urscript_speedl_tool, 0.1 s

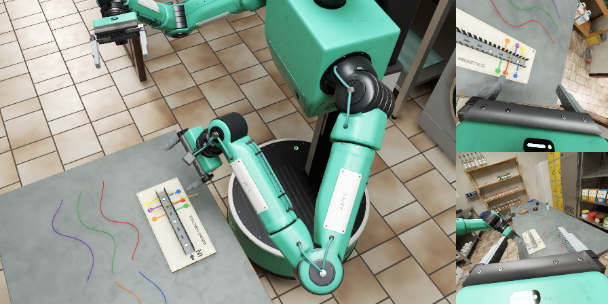R -257 801 886, 21 18 -96, -98 9 -20, 110. L -112 996 691, -58 81 6, -49 -42 76, 110. Camera 1892, 1 80 60, 100 -1 0

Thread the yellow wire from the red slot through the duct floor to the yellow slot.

speedl(in_tool([0.000, 0.000, 0.000, 0.00, 0.00, 0.00]), a=5) # right
rq_move(0) # right
speedl(in_tool([-0.036, -0.085, -0.006, 0.56, -0.16, 0.56]), a=5) # left
rq_move(0) # left
